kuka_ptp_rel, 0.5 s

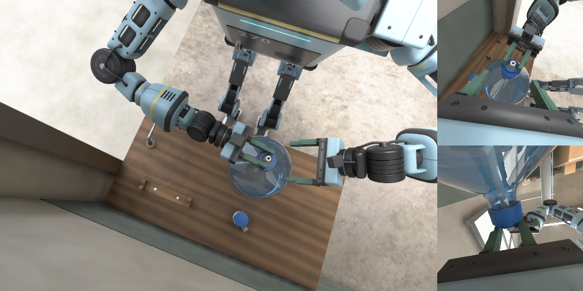R joints 83 33 -90 113 -140 -5 -161, 406 94 355, 12 99 0, -99 12 0, 34. L joints 86 71 -64 131 -76 49 -30, 399 160 386, 14 -75 -64, -98 -18 -1, 88. Torso joints 421. Base. Camera 578 15 1053, -22 -8 -97, -34 94 0

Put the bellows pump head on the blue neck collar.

R: PTP_REL {A1 0.94, A2 2.39, A3 -0.93, A4 1.48, A5 0.03, A6 -1.15, A7 0.53}
L: PTP_REL {A1 -0.11, A2 -2.90, A3 -0.14, A4 -4.40, A5 1.97, A6 2.12, A7 -1.97}
L: GRIP(84.0)
